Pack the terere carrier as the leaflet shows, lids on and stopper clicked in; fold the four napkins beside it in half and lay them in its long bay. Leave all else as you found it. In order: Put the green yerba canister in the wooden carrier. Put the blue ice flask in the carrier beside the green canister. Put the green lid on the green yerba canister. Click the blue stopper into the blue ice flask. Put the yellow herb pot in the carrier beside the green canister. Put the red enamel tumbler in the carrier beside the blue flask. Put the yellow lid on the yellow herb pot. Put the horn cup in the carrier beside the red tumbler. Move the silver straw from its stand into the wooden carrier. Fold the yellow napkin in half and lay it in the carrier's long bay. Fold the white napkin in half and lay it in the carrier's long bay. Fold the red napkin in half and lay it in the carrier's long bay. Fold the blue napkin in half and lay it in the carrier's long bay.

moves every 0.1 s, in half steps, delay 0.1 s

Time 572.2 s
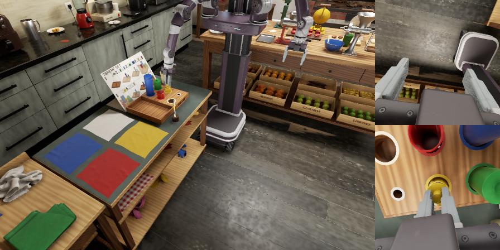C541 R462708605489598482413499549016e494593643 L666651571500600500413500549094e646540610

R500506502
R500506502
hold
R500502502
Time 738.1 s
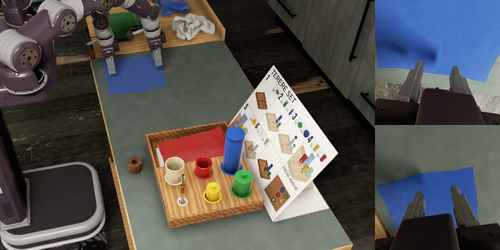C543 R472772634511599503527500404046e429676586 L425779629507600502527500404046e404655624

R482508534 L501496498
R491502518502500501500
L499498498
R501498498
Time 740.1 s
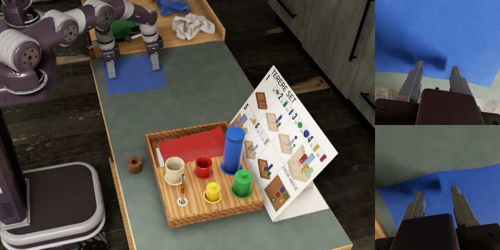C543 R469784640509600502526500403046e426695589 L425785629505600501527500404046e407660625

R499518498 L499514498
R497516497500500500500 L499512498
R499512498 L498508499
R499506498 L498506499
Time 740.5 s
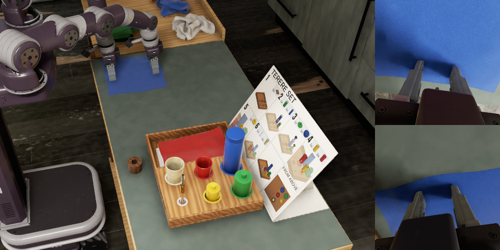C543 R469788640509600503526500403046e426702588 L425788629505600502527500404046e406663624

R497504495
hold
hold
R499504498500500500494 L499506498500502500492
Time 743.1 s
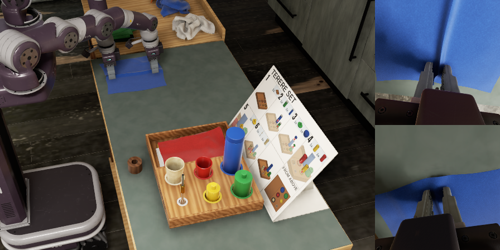C543 R469789640509600502526500403015e426704588 L425788628505600501526500404014e407663625

R498504499502500501500
hold
hold
R500498500500500500500 L500498500
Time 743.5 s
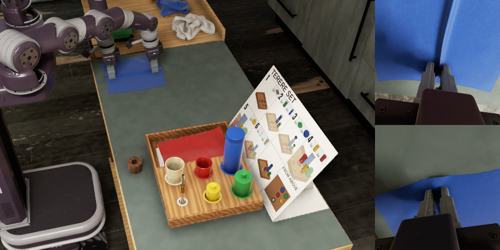C543 R469789640509600503526500404014e426704588 L425788628505600501526500404014e407663625

hold
L500500500500500500503
hold
hold
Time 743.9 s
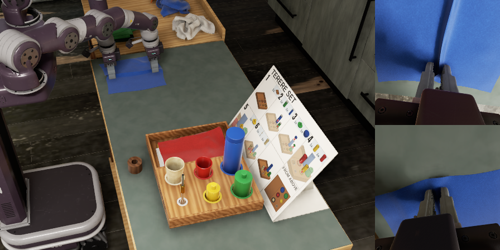C543 R469789640509600502526500404013e426704588 L425788629504600501526500404016e407663625

R497500497500500500493 L499502498500500500492
R497502497500500500493 L499502498500500500492
R497504495 L499504498
R497504495500500500495 L498504499501500498495
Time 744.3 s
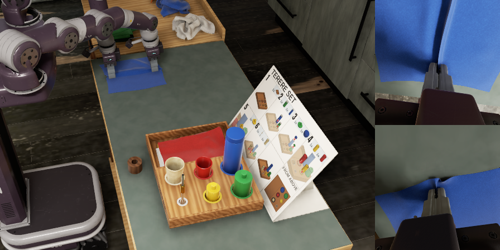C543 R469789640509600503526500404003e426704588 L425788629504600501526500404006e408663625

hold
L498504499500500500500
hold
hold
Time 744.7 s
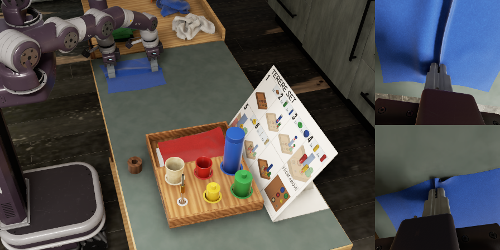C543 R469789640509600503526500404002e426703588 L425788629505600501526500404002e408663625

R497500495 L498500499
R499496498 L496496499
R499490498 L496488499
R499480498 L496480499501500498500
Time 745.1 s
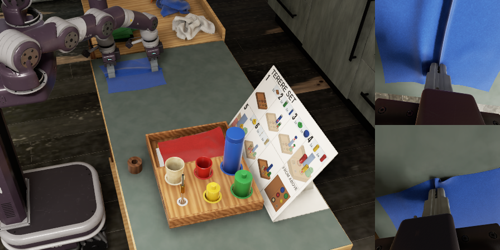C543 R469789640509600502526500404002e426703588 L425788629505600501526500404002e408663625

R499468498501500498500 L499472498501500496500
R497464497 L499466498
R497458495501500498500 L499460498503500497500
R501456496501500496500 L501456496
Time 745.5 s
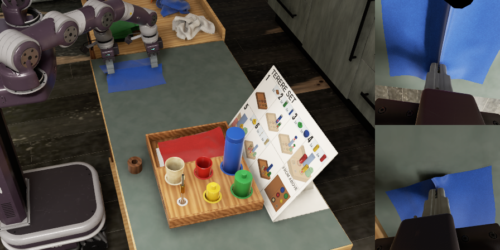C543 R469783640510600503526500404002e426695589 L425782629507600502526500404002e405658624

R501454496 L502456494501500496500
R502454494501500498500 L502456494501500496500
R503454490501500496500 L504456493501500496500
R505452489 L505454489
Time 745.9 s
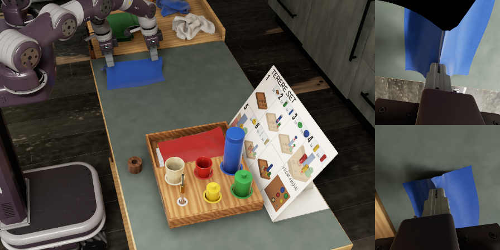C543 R470773639512599504526500404002e426684589 L425773628510599503526500404002e399650623

R506450485501500496500 L506452485501500498500
R507450483501500496500 L509450484
R507450483499500496500 L509452484501500498500
R509452482499500496500 L511454482
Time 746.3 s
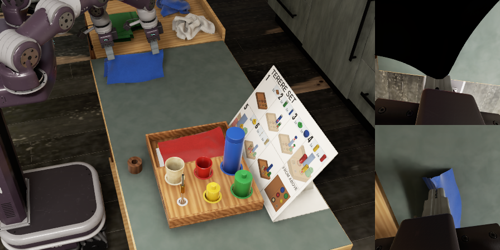C543 R471763637515599505527500404002e426672587 L427762626512599503526500404002e393642620

R513458477 L513458475499500498500
R517464467499500498500 L517464467497500497500
R522472458499500498500 L522474456495500496500
R526478451499500498500 L526480449493500496500
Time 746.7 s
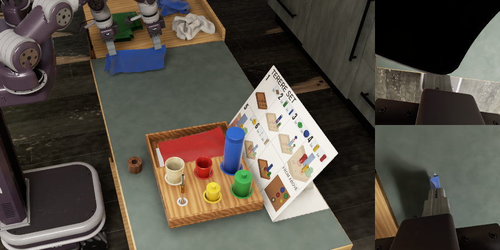C543 R474755632517598504527499404002e426664584 L431754620514599502527498404002e389637617

R527482447497500497500 L529482446493500496500
R527484447 L530484444493498496500
R528484445496500499500 L528484443491498493500
R528482445496498499500 L529484442491500493500
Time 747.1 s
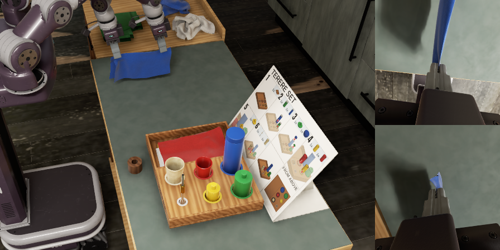C543 R480752621519598503527498404002e429657578 L437751609517599498528493404002e390636613

R527484447497498497500 L528484443491500495500
R527486447497500497500 L530486444491500495500
R528488445494500498500 L530490444491500495500
R528490445494500498500 L530492444491498495500
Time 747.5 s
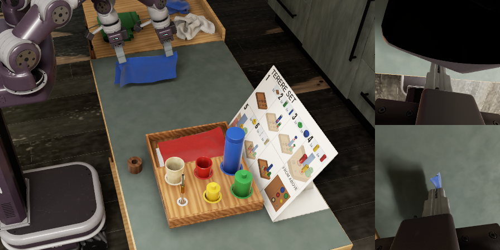C543 R486749610520598501528495404002e431653572 L443748598520598493527487405002e391636609

R528494443493500496500 L531494442489498495500
R528496443493500496500 L529496442489500495500
R528496445493500496500 L528498443489500495500
R528496445493500496500 L530498444489500495500
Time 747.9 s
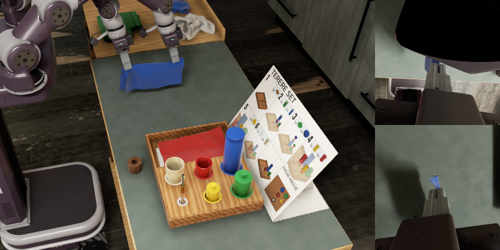C543 R493748598522598497528490404002e434651567 L450747586523596486528480406002e394638605

R526496445492500498500 L530498444489500495500
R526496443492500498500 L528498443489500495500
R528496443493500496500 L531496442489498495500
R528498445493500496500 L531496442489498495500
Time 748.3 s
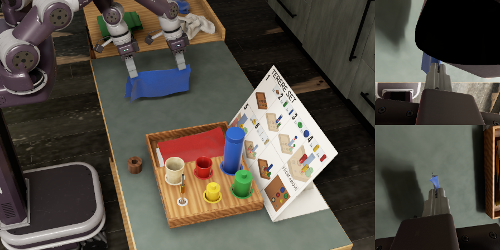C543 R499747586523597492528485405002e437650562 L456747574526594480527473408002e397641601

R528498445493498496500 L530496444489500495500
R528496445493498496500 L528498445489500495500
R528494445493500496500 L530498444489500495500
R528494445492500498500 L530496444487500494500
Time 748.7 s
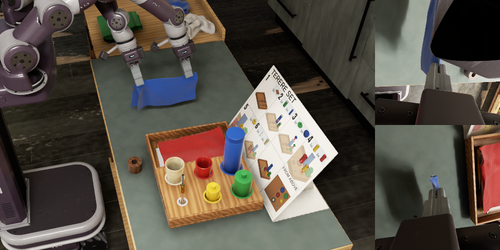C543 R505747574526596488529480406002e440650557 L463747562529592473527465410002e400644597

R528496445492500498500 L530496444488498492500
R528496445493500496500 L529496446490498493500
R528496445493500496500 L529496446489500495500
R528496445493500496500 L528496445489500495500
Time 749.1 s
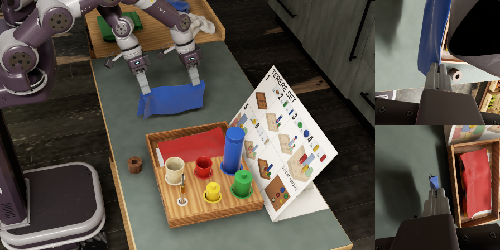C543 R511747563527595483528476407002e443651552 L470746551532589467527458413002e403649592

R527496447493500496500 L529498446489500495500
R527494447493500496500 L529498446489498495500
R528494445493500496500 L529496446489498495500
R525496447493500496500 L529496448489498495500
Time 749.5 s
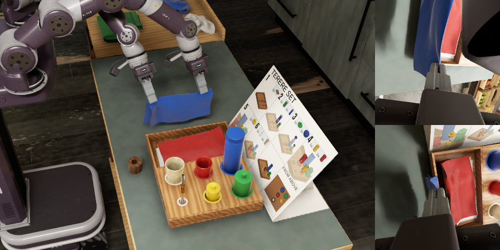C543 R518746551529593479528471409002e446652547 L476746539535585461526451417002e406655588

R520496458 L524496457491500495500
R514496471494500498500 L517496469493500496500
R506496487 L508496486
hold
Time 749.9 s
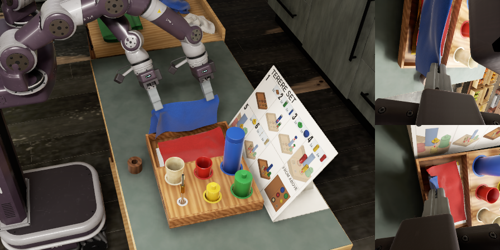C543 R522746543531592476528467410002e448654543 L481745530537582456525446420002e409659584

hold
hold
R498498499
hold
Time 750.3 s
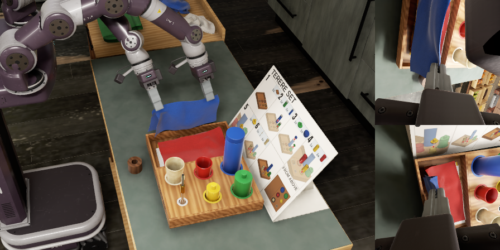C543 R522746543531592475528467410002e448654543 L481745530537582456525446420002e409660584

L497498503
L496498505
hold
hold
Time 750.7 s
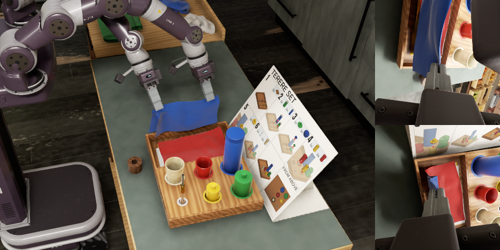C543 R522746542531592475528467410002e448654543 L481745531537582456525446420002e409660584

L498498501
hold
hold
hold
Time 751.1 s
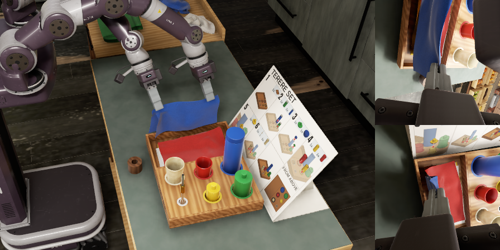C543 R522746542531592475528467410002e448654543 L481746531537582456525446420002e409660584

hold
hold
hold
hold
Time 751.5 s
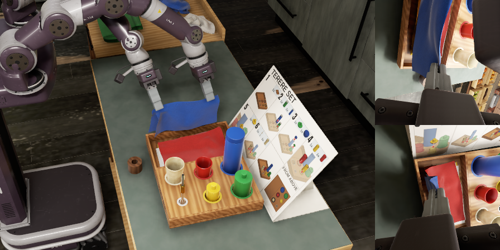C543 R522746542531592475528467410002e448654543 L481746531537582456525446420002e409660584

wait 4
R498498499 L498498499
R502498492499500498500 L502500494499500498500
R506500485497500497500 L506500485495500496500
R509502474494500498500 L511502474490500497500
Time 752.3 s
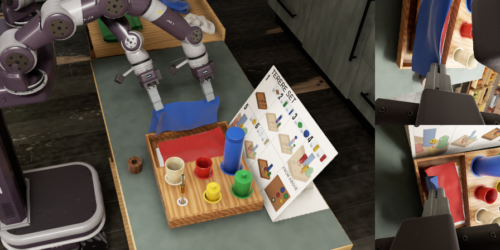C543 R523746542531592475527466410002e448655543 L481746530537582456525445420002e409660584

R514504464492500498500 L516504465488500497500
R519504462492500498500 L519504462488500497500
R517504461492500498500 L518504459489500495500
R517502461491500495500 L517504461489500495500
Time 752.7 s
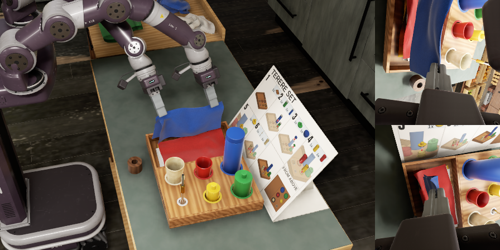C543 R526747535532590471527462411002e450657540 L485747523539578451524440424002e411666582

R516502463491500495500 L516504463489500495500
R514504464493500496500 L514506464490500497500
R511508468494500498500 L511508468490500497500
R508512471496500499500 L508510471
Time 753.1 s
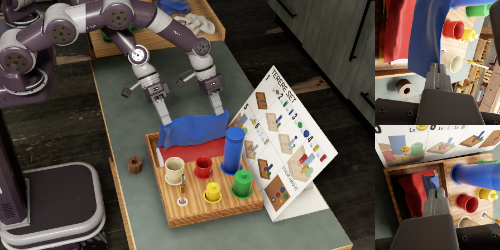C543 R530749527534588466526457414002e452661537 L489749515540574446522435428002e413674578

R507510473497500497500 L507510473495500496500
R505510474497500497500 L506512472
R505512474496500499500 L505512474496500499500
R505512474 L504510476
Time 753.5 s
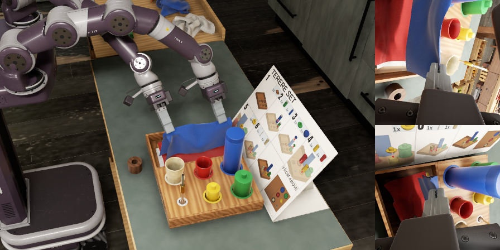C543 R532752520535587464526455415002e453664535 L491751509541571443521432430002e415680575

R506508477498500499500 L506508477496500499500
R504506478 L504508476
R504504478 L504508478
R504506478 L504504478497500497500
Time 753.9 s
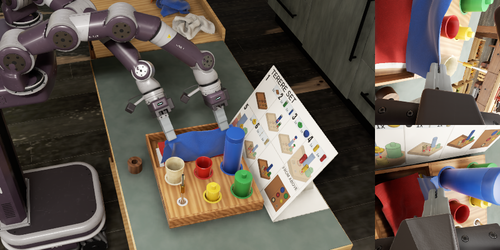C543 R534754515535586463526454415002e455667532 L493754504541570442521431431002e416686573

R503506480 L503504480
R502504484 L502506486
R503502488 L501504490
R500502494
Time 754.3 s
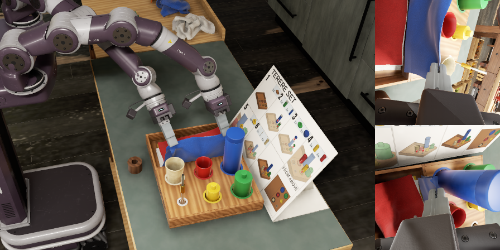C543 R535756511535586463526454415002e456669529 L494756499542569441521430432002e417691570

R496502499 L496500501
R494502507 L494504507
R494506513 L493508510
R493510517 L493510517502500501500
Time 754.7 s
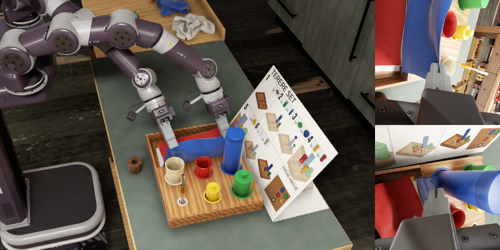C543 R535757510535586463526453415002e456670529 L494757499542569441520430432002e417693570

R493514519 L492512521
R490514520 L492516523502500501500
R489516524 L491516525504500501500
R490518528 L488518528
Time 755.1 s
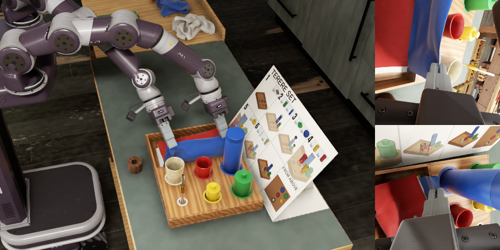C543 R534760513535586463526453415002e456672531 L493760502542570442521430431002e416693572

R490520528 L488518530504500501500
R488520528 L488520530
R488520530 L490520530503500503500
R488520530 L490520530
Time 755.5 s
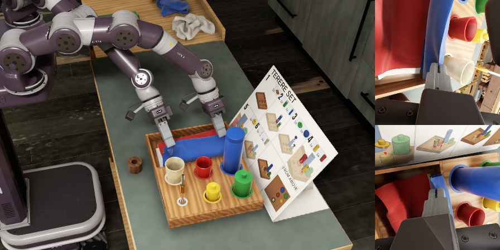C543 R532765519535586463526453415002e456674535 L492765508541572444521432429002e416692574

R490520528 L490520530504500501500
R490518528 L488520528
R489518526 L488520528504500501500
R489518526 L491518526504500501500
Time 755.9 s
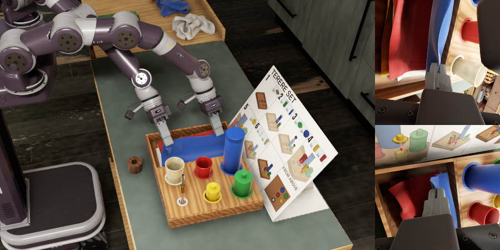C543 R531770525535586463526453415002e456677538 L490770514540574445522434428002e415693577

R491518526 L491518526504500501500
R491518525 L491516526
R491516526 L491516526504500501500
R489516526 L489518526
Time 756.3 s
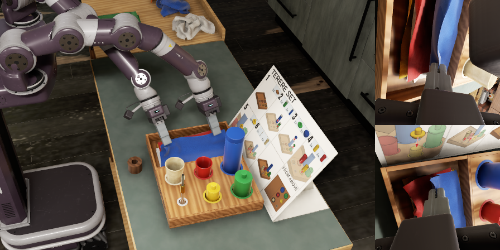C543 R529774530535586463526453415002e456681541 L488774519540575447522436426002e414694579

R489516524 L489518524504500501500
R490514520 L492514521
R494510515 L494508515
R496502507 L495502509
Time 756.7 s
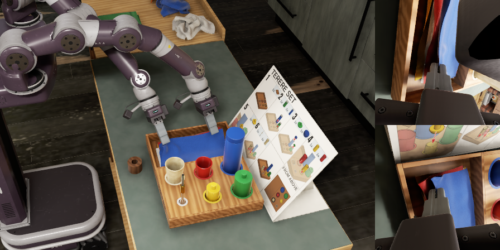C543 R527778535535586463526453415002e455684544 L487778524539577449523438425002e414695581

R497498503 L497500503
hold
hold
hold
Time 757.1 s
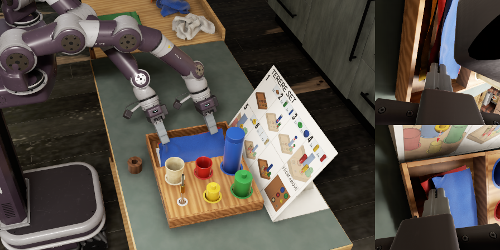C543 R527779536535586463526453415002e455684545 L486779525539577449523438425002e413695582

hold
R495496503
L498496501
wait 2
R498498501
hold
L497498503
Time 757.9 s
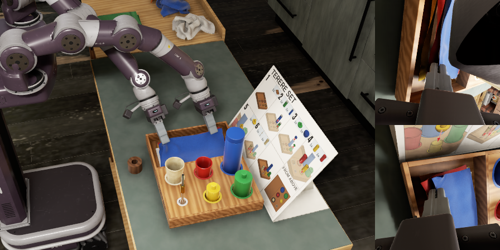C543 R527779537535586463526453415002e455684545 L486778525539577449523438425002e413695582

R496496505 L496498505
R496496507500500500512 L496496507500500500512
R493496509 L493496509
R494496507 L494498507
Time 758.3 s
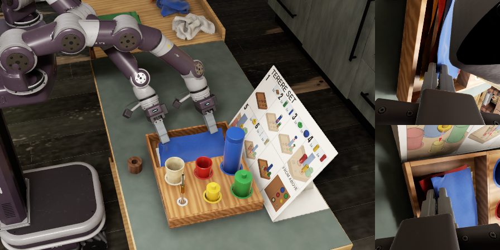C543 R527779537535586463526454415014e455684546 L486778526539577449523438425014e413695582

L496496505
R495494503 L496494505
R495490505 L495490505
R492482508 L491486510
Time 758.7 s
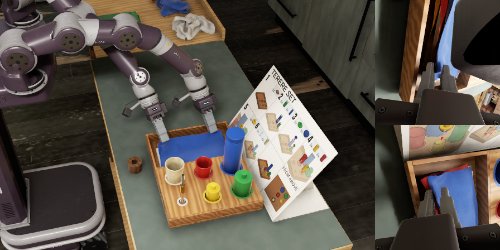C543 R526778538535586463526454415014e455683546 L486778527539577449523438425014e413694583

R487476511 L487476515
R486468513 L484472519
R486466513 L484470519
R486466513500500500540 L484470519502500501540
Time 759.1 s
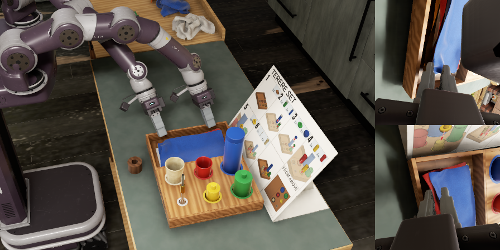C543 R524773540535586463526453415014e453678547 L483773529539577449523438425014e411690585

R484466512504500501540 L485468517504500501540
R486464513507500504537 L487464517505500504531
R487462511509500505500 L485462517507502506500
R487462511509500505500 L487460517509502507500
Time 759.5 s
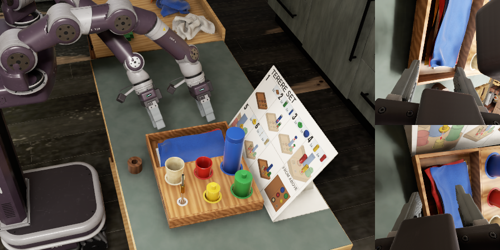C543 R522766543534588466527457414059e452671548 L481766533538578451524441423060e409682587

R487462511509502507500 L487460517509502507500
R487462511510502507500 L487458517509502505500
R487462511511502505500 L486460519509502507500
R487464509509500505500 L487464515509502507500
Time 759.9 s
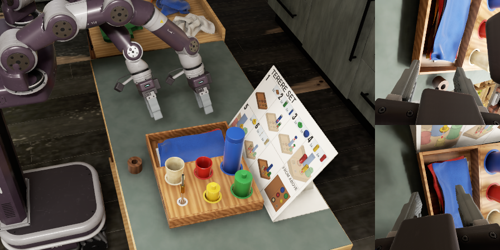C543 R519758545530591473527464411059e450663546 L478758536534583455525446419060e409671587

R490472506507500504500 L490470512507502504500
R493482504505500504500 L492480508
hold
hold
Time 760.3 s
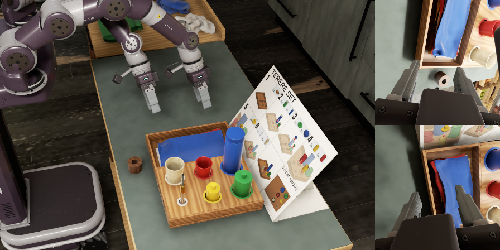C543 R518754546528593477528469409059e448658545 L476753538532585458525450417060e408663587

hold
hold
L500504494502500501460
L504508485503500503460
L507514473503500503460
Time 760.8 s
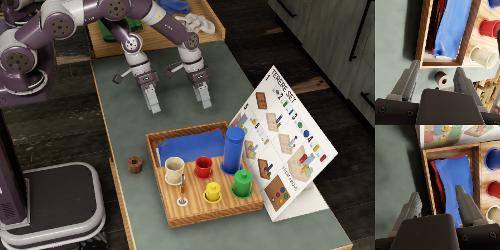C543 R518754546528593477528469409059e448658545 L477754538531585459526450417048e409664587

L511518468505502504480
L512522464505502504500
L510522463505500504500
L510520463506500502500
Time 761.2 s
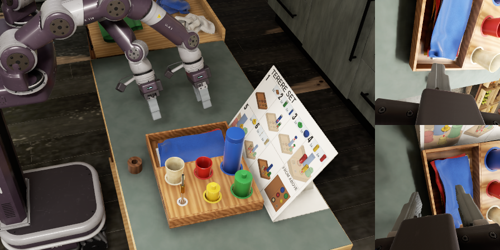C543 R518754546528593477528469409059e448658545 L479758531528588462526455415000e413669581

L511520461506502502500
L510520465506502502500
L508522471504500501500
L506522477504500501500
